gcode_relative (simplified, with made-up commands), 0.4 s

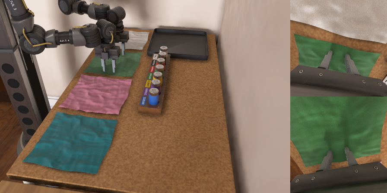R 400 -120 13, 0 0 -100, 99 -16 0, 39. L 428 58 13, 0 0 -100, 99 -16 0, 40. Base. Camera 602 -1211 677, -2 80 -61, 100 2 0

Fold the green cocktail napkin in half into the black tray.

T1 G91 G1 X0.0 Y0.0 Z0.0 A0.0 B0.0 C0.0 S35.1
T2 G91 G1 X0.0 Y0.0 Z0.0 A0.0 B0.0 C0.0 S35.0
